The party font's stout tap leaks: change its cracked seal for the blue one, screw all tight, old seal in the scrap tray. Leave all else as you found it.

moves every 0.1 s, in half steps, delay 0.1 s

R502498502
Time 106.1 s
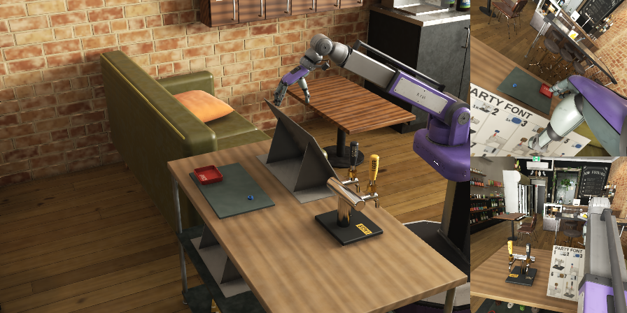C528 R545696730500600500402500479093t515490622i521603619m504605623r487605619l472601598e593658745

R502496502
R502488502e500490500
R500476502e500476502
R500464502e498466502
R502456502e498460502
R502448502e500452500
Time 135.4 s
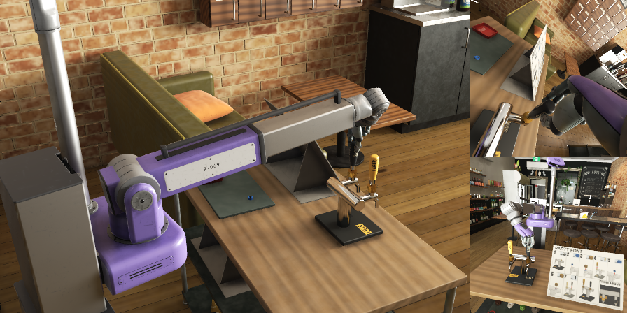C528 R590709661500600500489500599018t512532621i524566623m506564622r492529564l483531556e574662623

R496496496t502512496i499491498m500494498r500500499
R496496496500506500500t500502500i500498500m500499500r500500501
R496494496500530500500t500499500i500501500m500501500
R496496496500558500500
R496498498500584500500t501499500i499500500m500500499
R498498498500602500500i499501499m500500499r500500499
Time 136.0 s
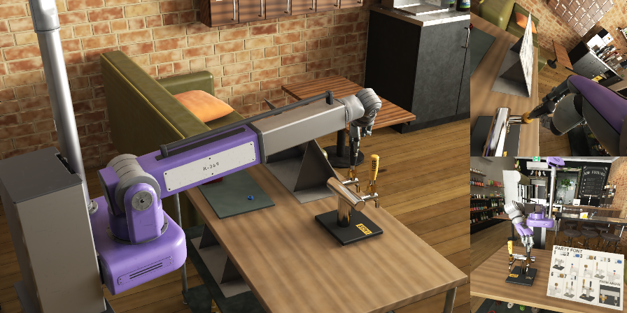C528 R590709661500600500527500596022t512530622i525568624m506567623r492529565l483531557e564662622

R498496498500608500500t501496500i500504499m500502499
R498496498500608498500t502494500i500505499m500505500r500500503l500500502
R498496500500608498500i500503499r499501507l500500509
R498496500500610498500t502497500i499500499m501502501r499501506l500500506
R500496500498610498500l500501509
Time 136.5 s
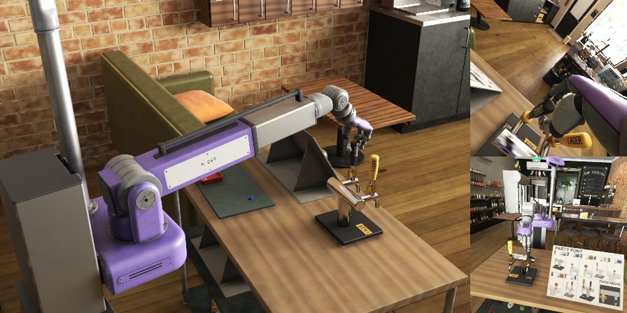C528 R590709661498600500595501531033t514524622i524572623m506572623r491530572l483531563e544662634

R500496500498608498500r500501503
R500496500498610498500r500501503l500501506
R500498498498610498500r500501503
R500498500498610498500r500501502
R498496500496606500500t501501500m500498500l500501502
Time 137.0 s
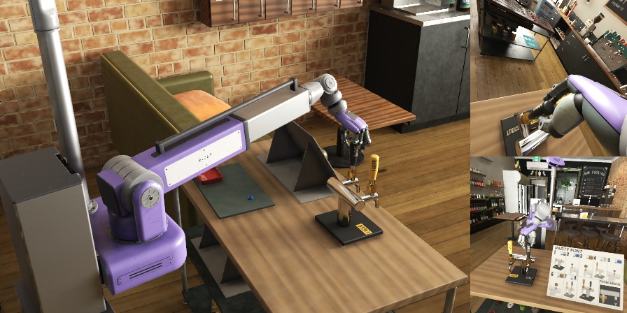C528 R590709661500600501578501438032t514524622i523571623m507571623r491531577l482532569e547661658

R498496498496594500500t501505500i500497500m500494500
R500496498498578500500
R500496498498548500500t500501500i500497500m500494500
Rt500499500i500497500
R498498496500502502500i500497500
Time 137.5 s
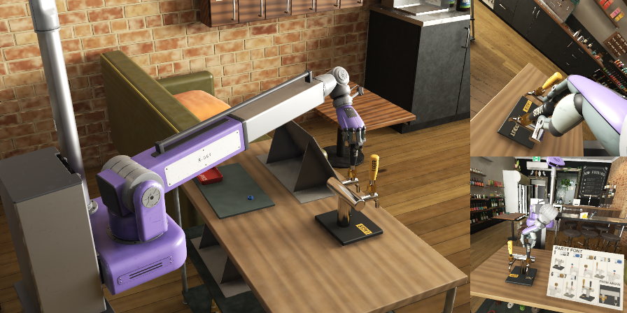C528 R590709661501600500533500406025t515526622i523567623m507564623r491532578l482532570e558661669

R500498498500494502500i500496500
R500498498500470500500t500502499i501500500m500498499
R498498498500442500500t501510497i500498499m500494498r500499498l501500499
R498498496502416500500t502517495i499495498m499491496r500499496l501499496
R500498496502400500500t502521493i498492498m499489495l502499496
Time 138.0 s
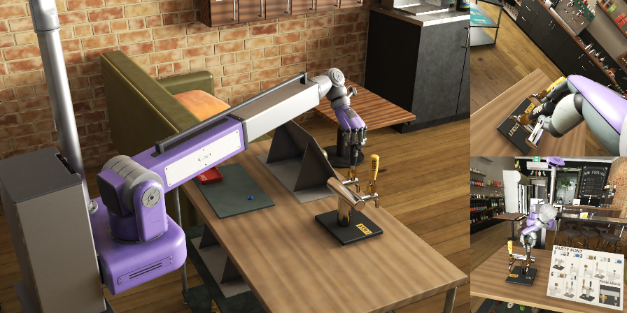C528 R590709661499600500566500425020t516528621i524564622m506562623r492531577l482532568e550661663

R500496496502392498500r500499496l502499496
R498496498502392498500t500519494m500490496r500499496l502500496
R498496496502392498500r500499496l501499496
R498496496502394500500t499518494i499491498r500499496l501499496
R498496496502392500500r500499496l500499496
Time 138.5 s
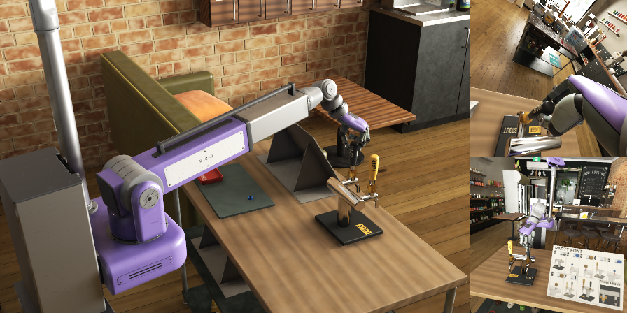C528 R590709661499600499599501513019t517530621i523565623m506562623r492530571l484530561e543661639

R498496496502392500500m499488495r500499496
R498496496504392500500t499517494r500499496l500501498
R498494496504390500500t498516494r500500496
R498494496502392500500
R498494496502394502500r500500496l500501499
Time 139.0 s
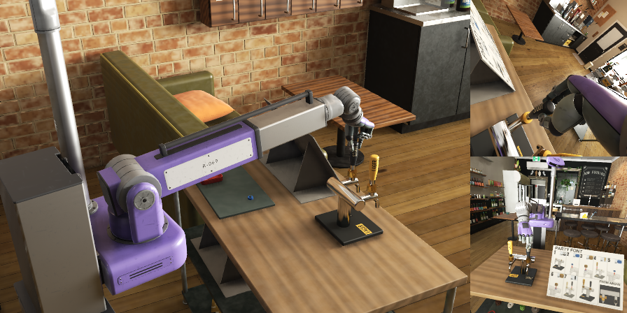C528 R590709661501600499544501590019t515530621i523565623m505563623r492529566l483531557e558661623

R498494496502404502500
R498494496502420502500
R498492496502452502500
hold
hold
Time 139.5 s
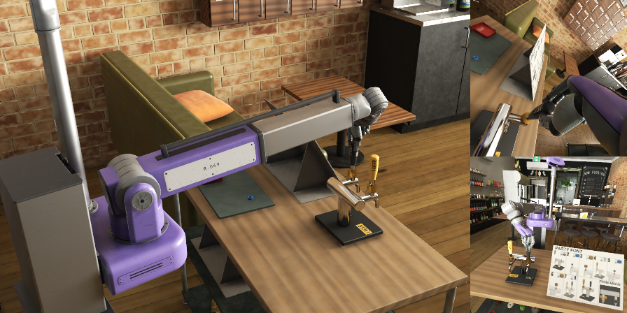C528 R590709661501600500489500599019t515530621i523565623m505563623r492529564l483531556e573661623

hold
R498496494t499508498i500495499m500493498r500500499
R498498494498506502500t501500500i500499500m500499500r500500501
R500498494498530502500t500499500i500501500m500501500r499500500
R500498496500560502500r500500499
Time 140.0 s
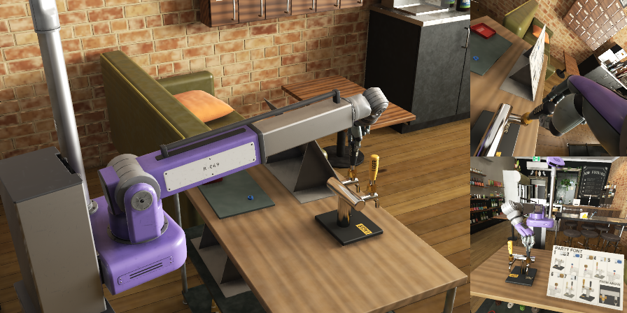C528 R590709661500600500498500600022t514529621i523567623m505565624r492529565l483531556e571661623

R498498496500586500500t500499500i499500500m500500499r500500499
R498498496500602500500t500498500i499501500m500500499r501500500
R498496498500608500500t500496500i500504500m500503499r500500501
R498496498500608498500m500503499
R498496498500608498500m500503500l500500501
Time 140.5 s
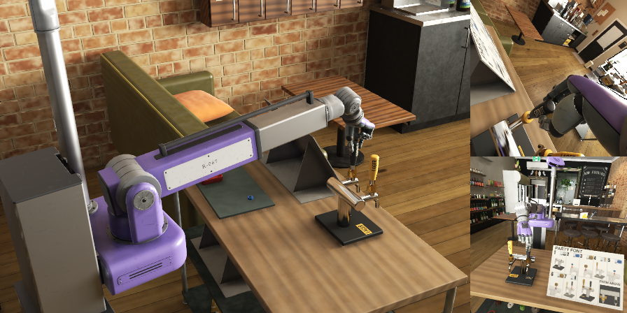C528 R590709660499600500576501566029t514526621i523571623m505568623r492529565l483531556e550661627

R498496500500610498500m500503500r500500504l500499505
R500498500498610498500t501499500i500499500m501502500r500499506l499500509
R500498500498610498500r499502508l500499508
R500496500498610498500r499502506l500501507
R500496498498610498500t500499501r499502505l500501506
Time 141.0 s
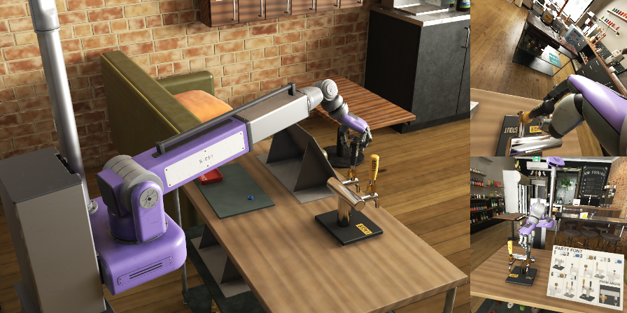C528 R590709661499600501597501474032t515525621i523571623m506571623r492530574l482531566e543661648

R500496498498612500500l500502504
R500496500498608500500t500501500i501498500m500499500r500501502l500501503
R500496500498598500500t500505500i501495500m500495500
R500498498498580500500t500505500i500495500
R500498496498548500500t500505500i500495500m500495500
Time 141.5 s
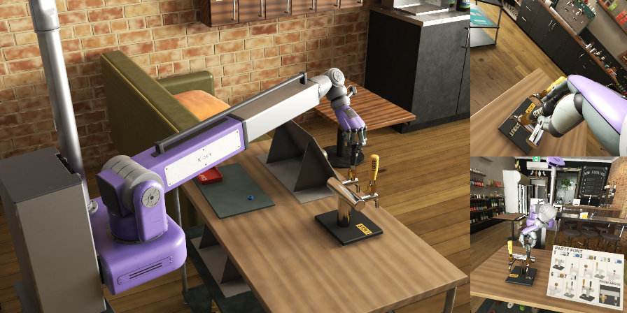C528 R590709661500600501546501411027t515526622i524567623m506568623r491531578l482532570e553661666

Rt500501500i500499500m501500500
R500498496498502502500t501507498i499498499m500498499r500500498l501500500
R500498496500494502500t502514495i499494498m500495498r500499496l501500497
R500498498500470500500t503522492i499491497m499491496l501499496
R500496496500442500500i499491498r500499496l501499496
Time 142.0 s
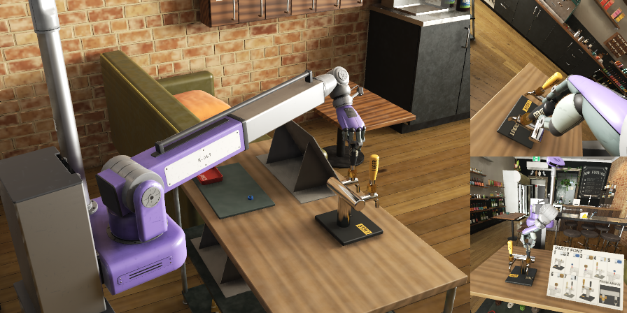C528 R590709661500600500542500409020t515529622i524564622m506563622r492531576l483532567e556661668

R500496496500416500500i499490498r500499496l501499496
R500496496502400500500t502520493m500494498r500499496l502500496
R500496494502394498500r500499496l501500496
R498496496502392498500r500499496l501500496
R498496496502390498500
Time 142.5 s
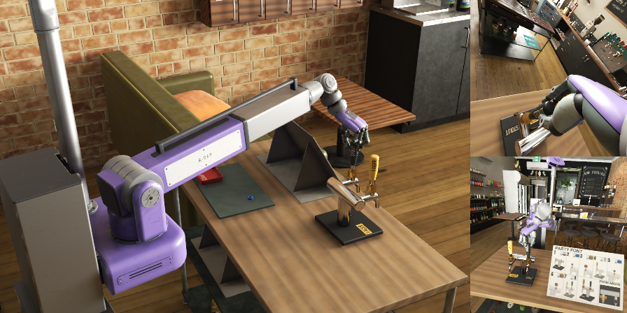C528 R590709661499600499597501474019t515529622i524564623m506563621r492529570l484531561e543661649

R500496496502392500500r500499496l500500497
R498496496502392500500
R498494494502390500500t501519493i498489497r500500496
R498494494504390500500
R500494496504390500500
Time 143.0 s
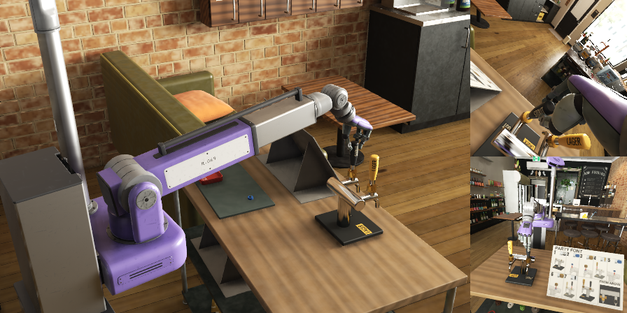C528 R590709661500600499575501566019t515531622i524565623m506564622r492529566l483531557e550661628

R500494496504390500500t501517494i498487497m500492497r500500497
R498494496502392500500
R498494496502404502500
R498492496502422502500
R498492496502452502500
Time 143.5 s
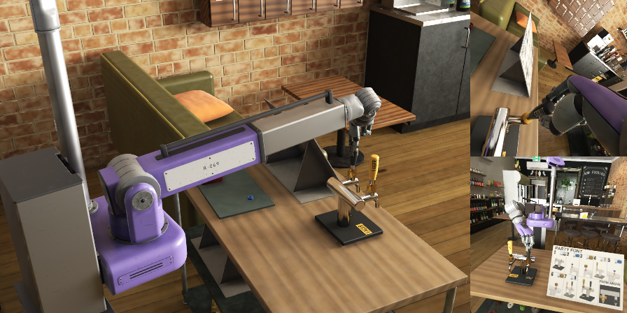C528 R590709661501600500497500600019t514531622i525565623m506564622r492528565l483531557e571661623

hold
hold
hold
R498496494t501509497i499494498m500496498r500500499
R498496494500506500500t501500500i500501500m500499500r500500501l500500501
R498496496498532500500t500499500m500501500r499500500l500500499
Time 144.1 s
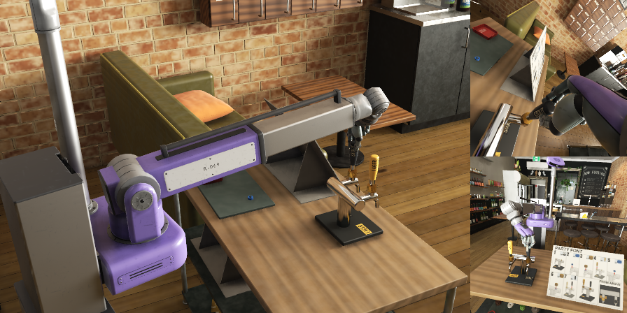C528 R590709661500600501489500599020t514530622i525565623m507565622r492528565l483531557e573661623

R498498496498560502500t500499500r500500499l501500500
R498498496500586500500t500499500i499500500r500500499l501500500
R498498498500600500500t500498500i500501500m500500499l500500501
R498496498500608498500t500495500i500504499m500503499r500500501
R498496498500610498500t501495500i499504499m500504500r500500504l499500505
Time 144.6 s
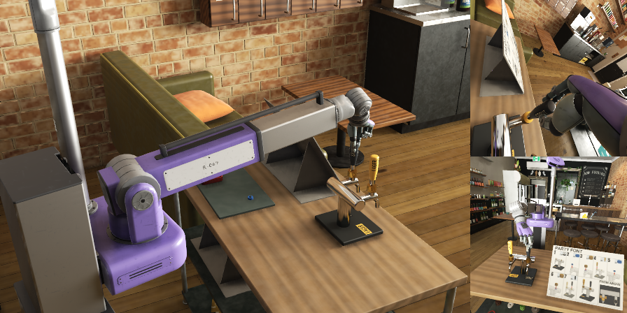C528 R590709661499600499553501585025t514528622i525568623m507568622r492528565l483531557e554661625

R498496498500610498500r499502509l500499507
R498496500500610498500i499501500m500501501l500501507
R500496500498608498500r499502506l500501504
R500496500498608498500r500501503l500501503
R500498500498608498500r500501503l500501506
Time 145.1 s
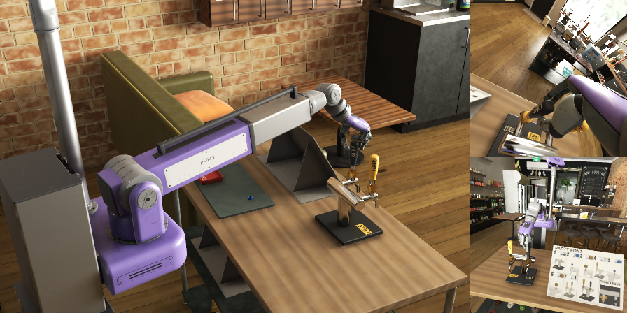C528 R590709660498600500599502512033t515524622i524572623m507571623r491530574l482531564e543661639

R500498500498610498500
R500496500498610498500l500501502
R498496498498608500500t500501500i500501500m500498500l500501502
R498496498496596500500t500504500i500497500m500495500
R500496498496580500500i500494500m500495500
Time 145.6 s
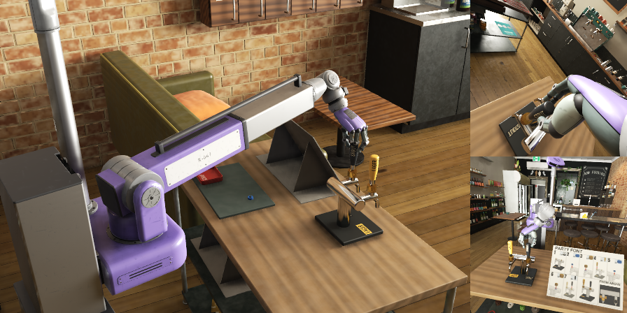C528 R590709661500600501559501419032t515525622i524572623m507570623r491531578l482532569e553661665

R500496498498548500500t500504500i500492500m500495500
Rt501502499i500502500m500499499
R500498496500502502500t502509498i500502500m499497499r500499497l501500499
R500498498500494502500t502516495i499498499m499494497r500499496l501499496
R500498498500470500500t502520493i499493498m499492496r500499496
